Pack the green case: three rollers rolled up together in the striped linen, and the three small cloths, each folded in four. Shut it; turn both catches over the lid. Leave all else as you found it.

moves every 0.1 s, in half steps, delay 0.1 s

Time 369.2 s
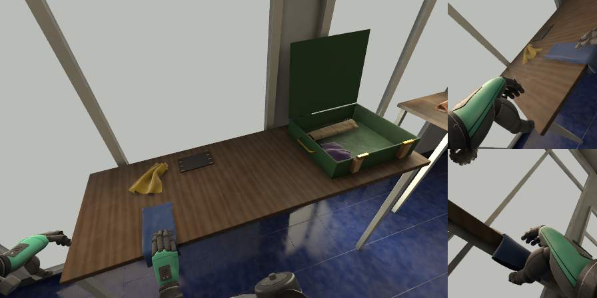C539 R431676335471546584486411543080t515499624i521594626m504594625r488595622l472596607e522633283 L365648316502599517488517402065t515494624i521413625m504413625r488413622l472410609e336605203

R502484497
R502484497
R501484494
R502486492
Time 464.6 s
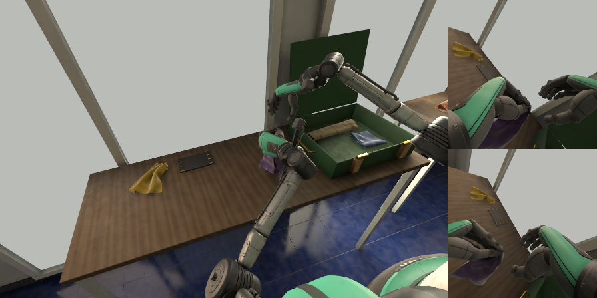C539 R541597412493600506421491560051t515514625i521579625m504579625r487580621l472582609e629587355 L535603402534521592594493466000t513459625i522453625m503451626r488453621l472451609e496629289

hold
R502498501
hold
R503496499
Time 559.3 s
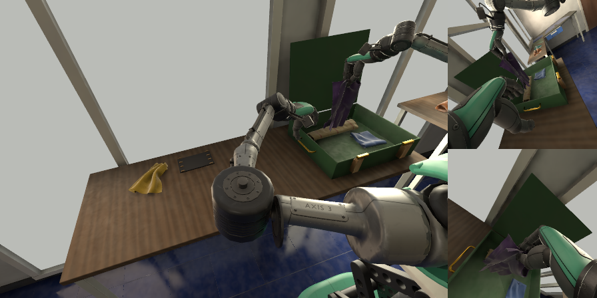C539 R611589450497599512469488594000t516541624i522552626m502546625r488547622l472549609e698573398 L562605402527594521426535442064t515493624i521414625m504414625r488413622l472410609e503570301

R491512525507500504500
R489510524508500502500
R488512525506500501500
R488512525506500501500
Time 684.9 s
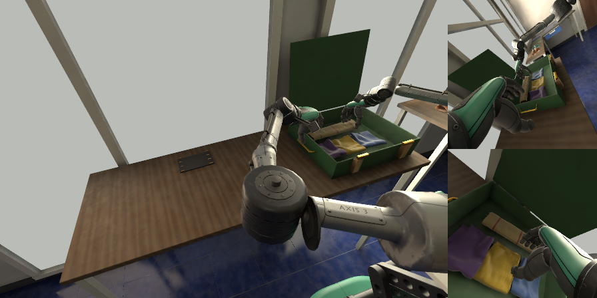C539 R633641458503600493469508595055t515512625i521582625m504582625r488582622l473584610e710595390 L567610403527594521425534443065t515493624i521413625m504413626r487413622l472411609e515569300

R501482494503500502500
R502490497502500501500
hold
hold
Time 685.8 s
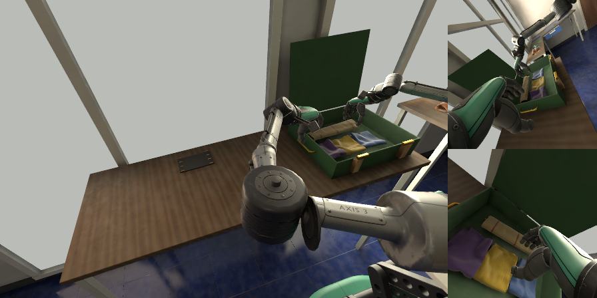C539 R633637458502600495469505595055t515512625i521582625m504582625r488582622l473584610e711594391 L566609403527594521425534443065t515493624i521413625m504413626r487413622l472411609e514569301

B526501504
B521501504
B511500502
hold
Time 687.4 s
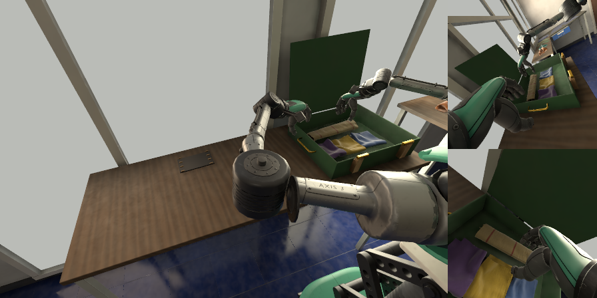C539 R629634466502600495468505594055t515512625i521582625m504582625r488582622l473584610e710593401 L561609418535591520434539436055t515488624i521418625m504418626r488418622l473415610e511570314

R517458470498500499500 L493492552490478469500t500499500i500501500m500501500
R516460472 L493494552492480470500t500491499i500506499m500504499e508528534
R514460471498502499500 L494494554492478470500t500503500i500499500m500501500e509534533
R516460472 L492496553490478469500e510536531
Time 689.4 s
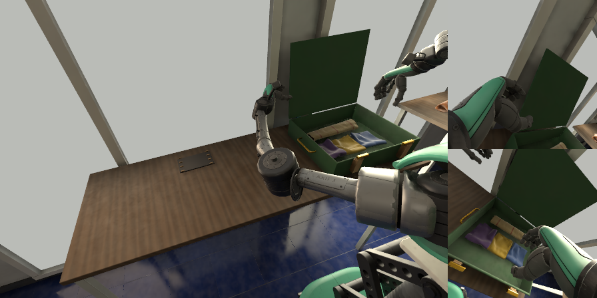C539 R644598431503599490469510595055t515512625i521582625m504582625r488582622l473584610e727581395 L557600472584528547541525412049t515485624i521421625m504421625r488420622l473418610e530596345

R513468461497500498500 L498492552492478470500e532504532
R513468461 L499492550492478470500e534500533
R513468461496498500500 L499492550492478470500e536496534
R514472464 L499492546491480472500
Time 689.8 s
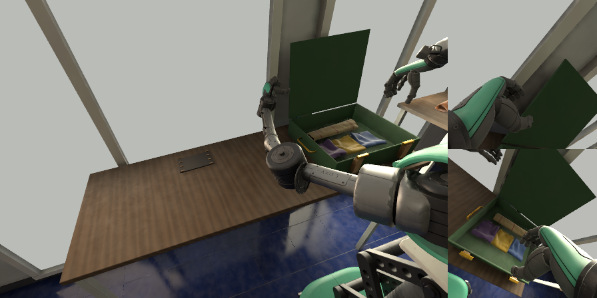C539 R646592424504599489469512594055t515512625i521582625m504582625r488582622l473584610e729578394 L557598483580513558557509418049t515485624i521421625m504421625r488420622l473418610e537596352

R513478469 L498496540493482475500
R508480477498500499500e506484497 L498494531494486483500
R504486484e506482497 L499498522495490488500
R502492492 L498496511497494494500
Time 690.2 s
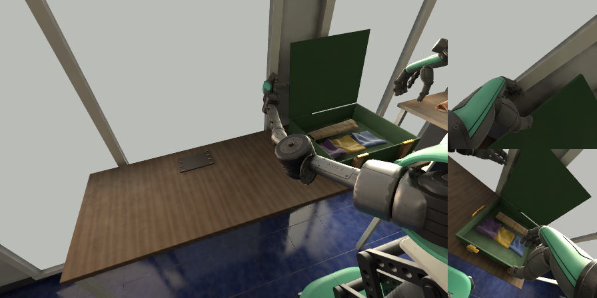C539 R649588418504599487469513594055t515512625i521582625m504582625r488582622l473584610e730575393 L556597490575504566566495425049t515485624i521421625m504421625r488420622l473418610e542594357

hold
hold
L500500500
hold
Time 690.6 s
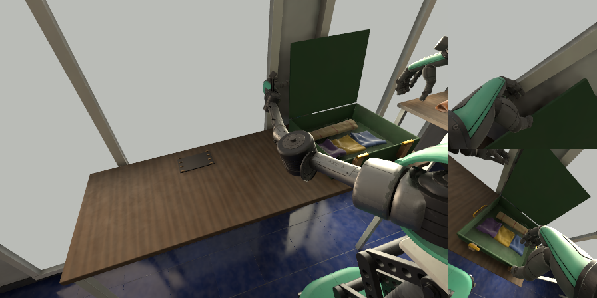C539 R649587417504599487469514594055t515512625i521582625m504582625r488582622l473584610e731575393 L556597491574503567567493426049t515485624i521421625m504421625r488420622l473418610e543593357

hold
L508500502t500495500i500505500m500505500r500505500l500503500
L516500504
L526500508i500505500m500505500r500506500l500503500
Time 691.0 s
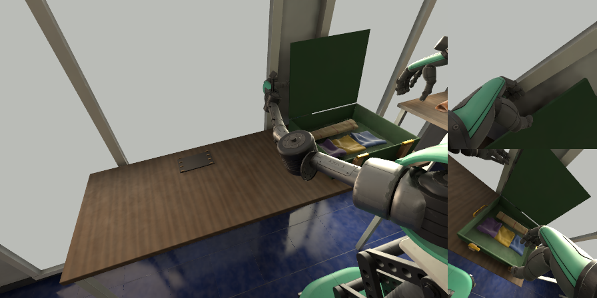C539 R649587417504599487469514594055t515512625i521582625m504582625r488582622l473584610e731575393 L557597492574503567567493426044t515483624i521423625m504424625r488423622l473420610e543593357

L529498510t500500501i500501500m501500500l500504500
L532498512t500493500i500504500m500501500l500504500
L535498511t500499500i500502500m500502500l500500499
L535500511t500496499i500503500m500502500l500501500
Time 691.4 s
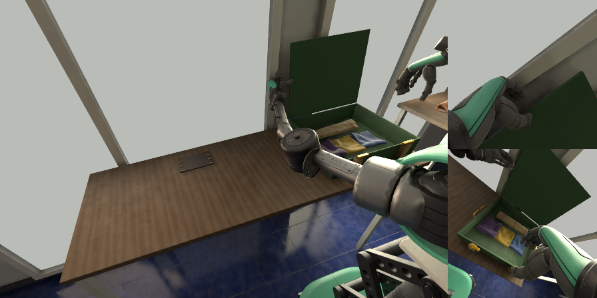C539 R649587417504599487469514594055t515512625i521582625m504582625r488582622l473584610e731575393 L564597494574503567567493426035t515477624i521428625m504427625r488427622l473424609e546593360

L532500512t500501500i500499500l500501500
L534502513i500499500
L532500512i500499500
L532498509
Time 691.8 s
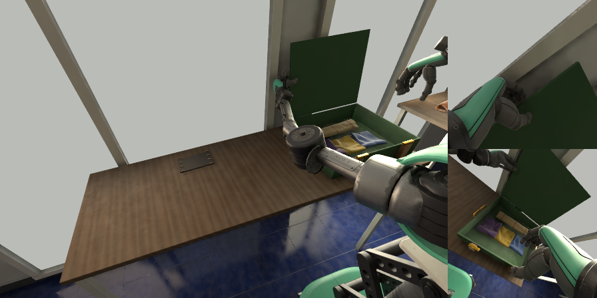C539 R649587417504599487469514594055t515512625i521582625m504582625r488582622l473584610e731575393 L571597497574503567567493426035t515478624i521428625m504428625r488427622l472425609e550592362

L526498508
L521498507
L513500505
L508500502
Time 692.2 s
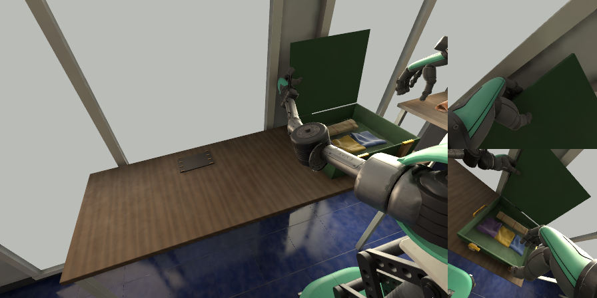C539 R649587417504599487469514594055t515512625i521582625m504582625r488582622l473584610e731575393 L575597498574503567567493426035t515478624i521428625m504428625r488427622l472425609e553592364

hold
hold
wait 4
L498498499
hold
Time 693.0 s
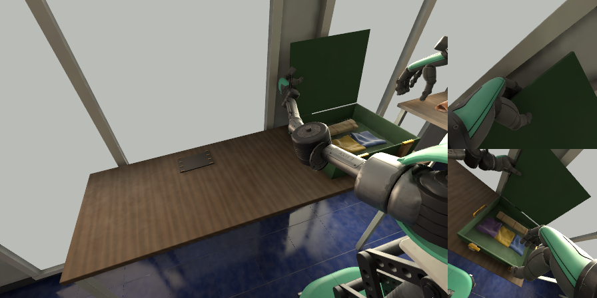C539 R649587417504599487469514594055t515512625i521582625m504582625r488582622l473584610e731575393 L575597498574503567567493426035t515478624i521428625m504428625r488427622l472425609e553592364

hold
L500500500
hold
L504500498503500499500t500495500i500505500m500504500r500506500l500504500
L505498491506500501500
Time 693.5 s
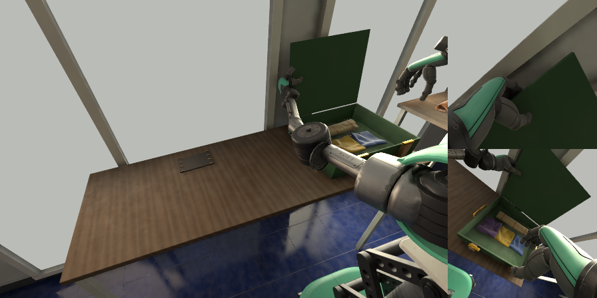C539 R649587417504599487469514594055t515512625i521582625m504582625r488582622l473584610e731575393 L575597498574503567567493426035t515478624i521428625m504428625r488427622l472425609e553592364

L509496484510500503500i500505500m500505500l500505500
L514494476511502504500t500497500i500502500m500501500
L517492470516504504500t500491498i500505499m500502500r500504500l500505500
L514492467518504505500t501485496i500508498m500503499
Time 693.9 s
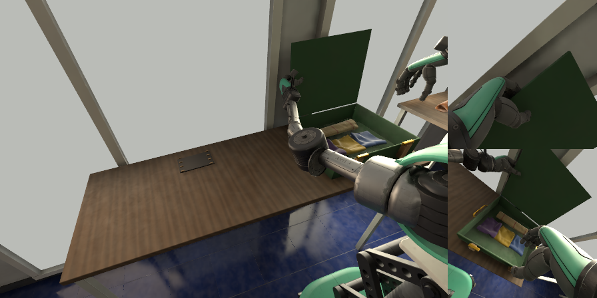C539 R649587417504599487469514594055t515512625i521582625m504582625r488582622l473584610e731575393 L577596495574501567567499426025t515472624i521432626m504432625r488433622l472431609e550598360

L514494467518502505500t501489497m500502499
L513494466518502505500t499507502i500498501m500500501r500497500l500498500
L512496468518504505500t499512503m500499501
L510496467518504505500i500495501
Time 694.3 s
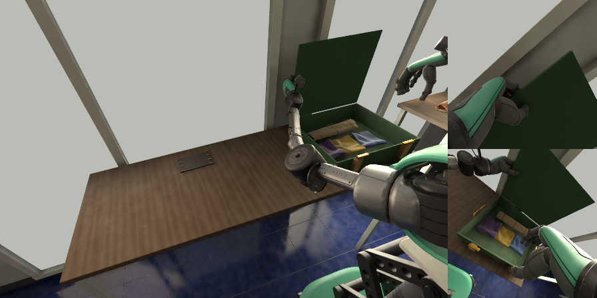C539 R649587417504599487469514594055t515512625i521582625m504582625r488582622l473584610e731575393 L580595488576496565565511425016t515466623i521436625m504434625r488435622l472433609e551610355

L512498468518504505500i500499500
L510498467518504505500
L512500468516506504500
L512500468516506504500
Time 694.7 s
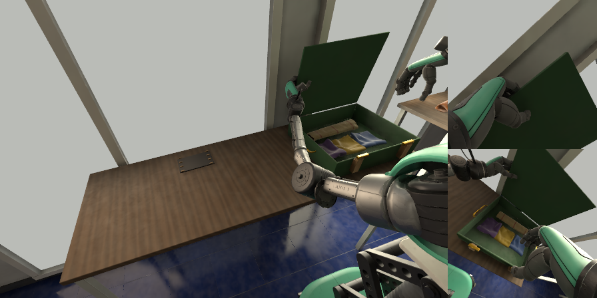C539 R649587417504599487469514594055t515512625i521582625m504582625r488582622l473584610e731575393 L581595482578492562562523425024t515473624i521433626m504434625r488433622l472432609e558620350

L512502468516504504500
L512504468517504507500e529530482
L511504469517504507500e526524483
L509506468517506507500
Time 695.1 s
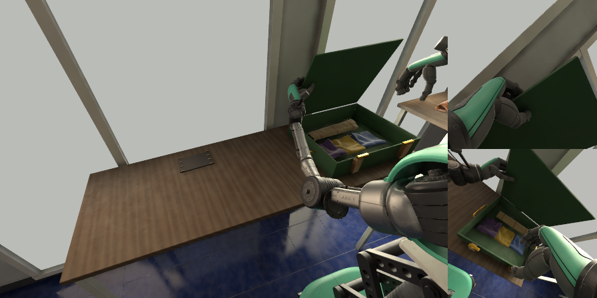C539 R649587417504599487469514594055t515512625i521582625m504582625r488582622l473584610e731575393 L583596476580489559559532426025t515474624i521433625m504434625r488433622l472432609e562625347

L511508469515506506500t500498500
L511508469515506506500
L511506469515504506500t500497500
L510508471515504506500
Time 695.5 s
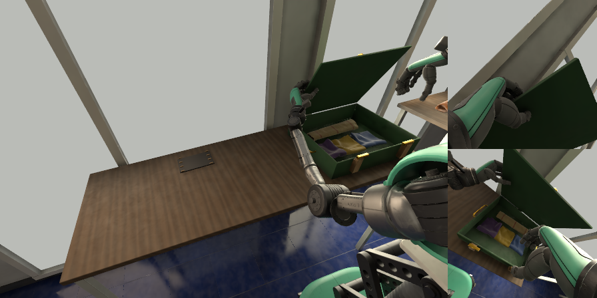C539 R649587417504599487469514594055t515512625i521582625m504582625r488582622l473584610e731575393 L585597469582487555555543428026t514474625i521433625m504434625r488433622l472432609e567630344

L510510471515506506500t501497499
L510510471515506506500t501496499
L510512471514506508500
L509512473514506508500t502496499
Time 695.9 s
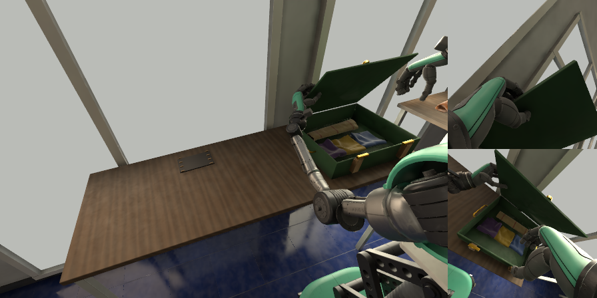C539 R649587417504599487469514594055t515512625i521582625m504582625r488582622l473584610e731575393 L587599463585486551550552431025t514474624i521433625m504434625r488433622l472432609e570633341

L509514473514506508500
L509516473514506508500
L510516474516506509500
L509514473516506509500
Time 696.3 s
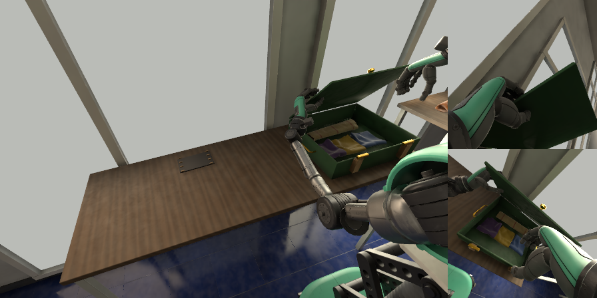C539 R649587417504599487469514594055t515512625i521582625m504582625r488582622l473584610e731575393 L589602458587486547545562435024t515473624i521433625m504434625r488433622l472432609e573635339

L509516473514504508500
L508518474514504508500
L509518475514506508500t502496500
L508518477513506510500
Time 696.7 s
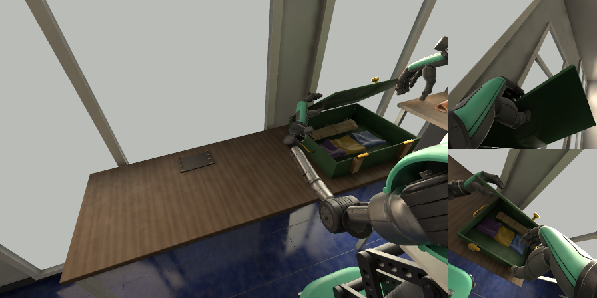C539 R649587417504599487469514594055t515512625i521582625m504582625r488582622l473584610e731575393 L591607451590487543538572442025t515473624i521433625m504434625r488433622l472432609e574636337

L509520475513506510500
L507520476513504510500
L507522476513504510500
L507520479513504510500
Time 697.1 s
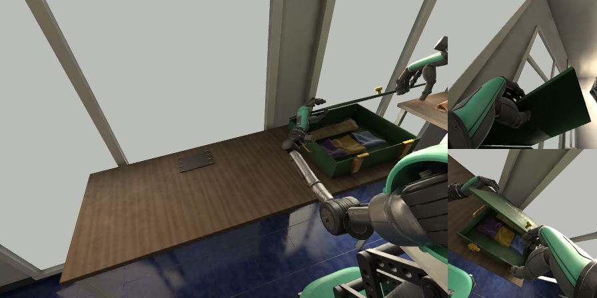C539 R649587417504599487469514594055t515512625i521582625m504582625r488582622l473584610e731575393 L593611447592490539531579447025t515473625i521433625m504434625r488433622l472432609e574637336

L507520479513506510500e489500498
L505518482511504509500
L504516484509504508500
L502510488506502506500t502495499
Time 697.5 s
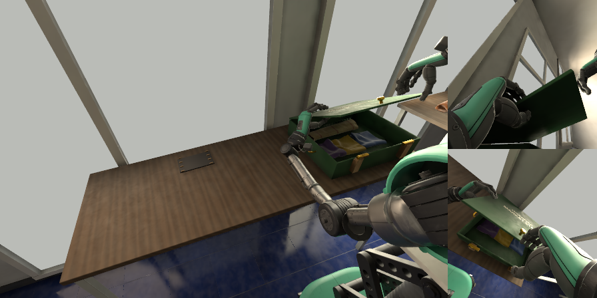C539 R649587417504599487469514594055t515512625i521582625m504582625r488582622l473584610e731575393 L594615443593492536525584453025t515474625i521433625m504434625r488433622l472432609e573637336

L502506492502502504500
hold
hold
hold
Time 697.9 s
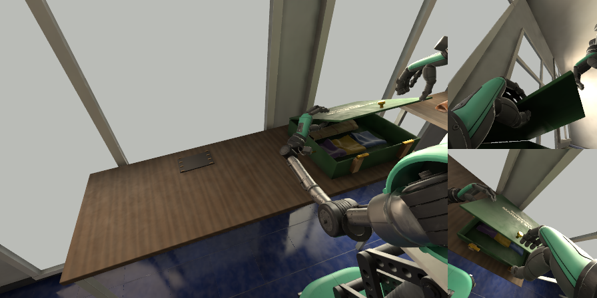C539 R649587417504599487469514594055t515512625i521582625m504582625r488582622l473584610e731575393 L595617441594494535522586455025t515473625i521433625m504434625r488433622l472432609e573637335

R498502508498500499500t500501500i500499500r500497500l500498500
R494504519494500499500t500507499i500496500m500498500 Lt502494498
R488506532490500497500t500502500i500498500r500498500l500500499
R485506542487500495500t500505500i500497500l500499500e474494517
R483506546487500495500t500498500i501500500m500499500e475484516
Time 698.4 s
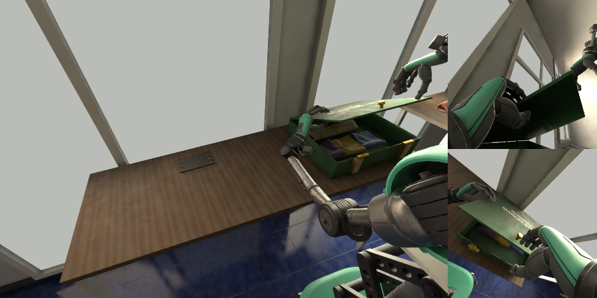C539 R648588421505598483469518593049t515516624i521579625m504581625r488580622l473583609e728575395 L595617441594494535522586455025t515473624i521433625m504434625r488433622l472432609e573637335

R484506548487500495500i501500500m500499500l500499500e469484517
R485508547488500498500i500501500e470492515
R485508547488500498500
R485508547489500496500
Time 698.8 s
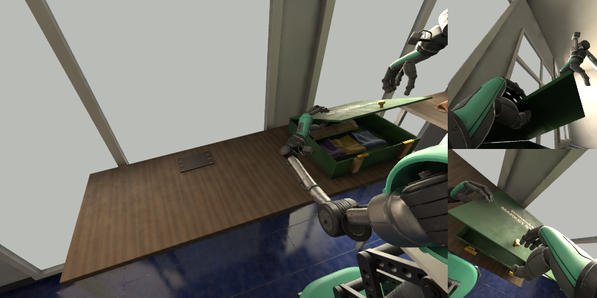C539 R644590431509596472470529591050t515514624i521579625m504580625r488580622l473582609e720573399 L595617441594494535522586454024t515473624i521433625m504434625r488433622l472432609e573637335

R483510546487500495500 Lt501494499
R483516541487500495500
R488524532489500496500
R497534514
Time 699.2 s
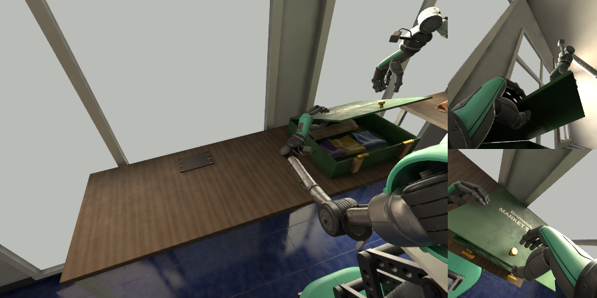C539 R641592440513592463471539587050t515514624i521580625m504580625r488580622l473582609e712573402 L595617441594494535522586455024t515473624i521433625m504434625r488433622l472432609e573637335

R503540495498502499500
R505540482 Lt501495500
R505534482
R503526486
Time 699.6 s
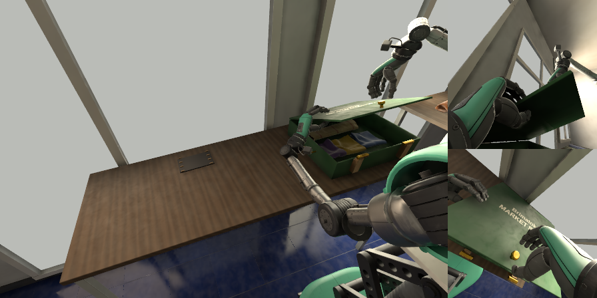C539 R642600439513591461472541587050t515514624i521580625m504580625r488580622l473582609e715576402 L595617441594494535522586455024t515473625i521433625m504434625r488433622l472432609e573637335

R503516490
R501508494
Lt501495499
L500498500
